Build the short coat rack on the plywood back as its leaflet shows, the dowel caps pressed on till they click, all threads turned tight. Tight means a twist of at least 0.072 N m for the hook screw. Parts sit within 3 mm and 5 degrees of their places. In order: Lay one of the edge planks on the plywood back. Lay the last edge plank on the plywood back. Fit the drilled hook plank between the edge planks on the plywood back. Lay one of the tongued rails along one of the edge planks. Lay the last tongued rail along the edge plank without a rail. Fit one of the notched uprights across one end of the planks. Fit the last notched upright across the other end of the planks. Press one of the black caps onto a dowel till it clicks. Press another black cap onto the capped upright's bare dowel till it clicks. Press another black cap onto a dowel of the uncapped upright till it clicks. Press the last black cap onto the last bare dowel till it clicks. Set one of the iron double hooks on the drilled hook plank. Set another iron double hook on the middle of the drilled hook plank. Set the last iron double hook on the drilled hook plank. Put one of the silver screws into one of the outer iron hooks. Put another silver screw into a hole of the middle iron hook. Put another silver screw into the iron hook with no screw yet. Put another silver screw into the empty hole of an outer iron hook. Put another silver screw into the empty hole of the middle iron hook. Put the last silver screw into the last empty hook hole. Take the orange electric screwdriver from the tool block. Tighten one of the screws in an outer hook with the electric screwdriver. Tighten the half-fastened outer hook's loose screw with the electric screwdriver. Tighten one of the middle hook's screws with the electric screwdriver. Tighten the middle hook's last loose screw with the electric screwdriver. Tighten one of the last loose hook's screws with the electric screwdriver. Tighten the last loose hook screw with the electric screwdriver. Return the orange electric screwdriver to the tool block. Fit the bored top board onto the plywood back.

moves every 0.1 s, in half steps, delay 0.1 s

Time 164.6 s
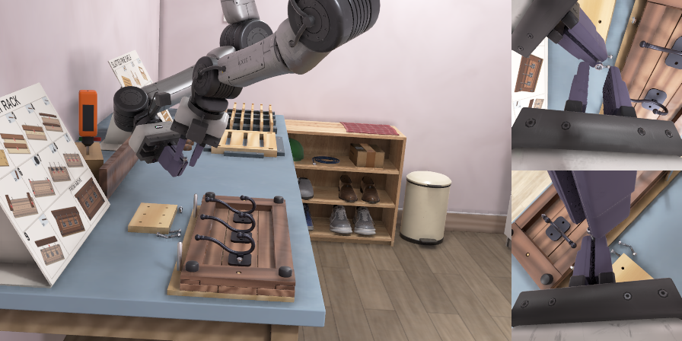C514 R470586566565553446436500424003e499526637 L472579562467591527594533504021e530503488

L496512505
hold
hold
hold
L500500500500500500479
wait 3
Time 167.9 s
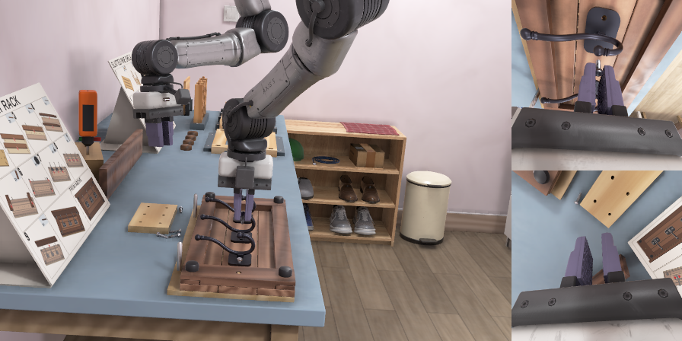C514 R456579592507600493435500424016e508520654 L502599536500600500600500499008e532498483

hold
hold
hold
hold
L500504500
L500510500
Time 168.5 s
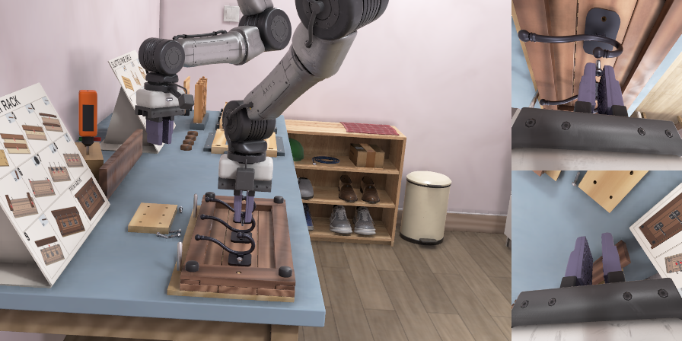C514 R455579594500600500435500424016e509519655 L503599536500600500600500499008e532498483

L499512502
L499510502
L500510500
L501512498
L500512500
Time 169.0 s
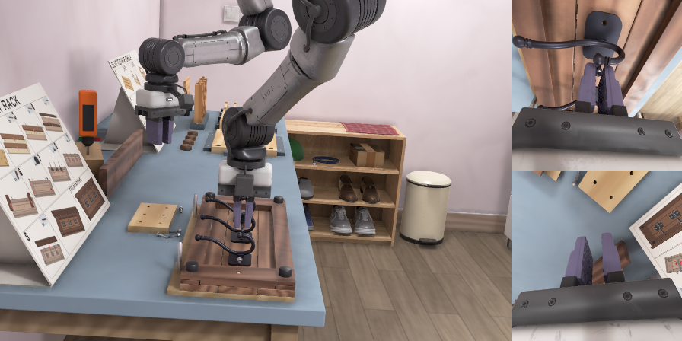C514 R455579594500600500435500424016e509519654 L502602536500600500600500499008e531500484

L500510500
L500510500
L500512500
L500512500
L500510500e491508498
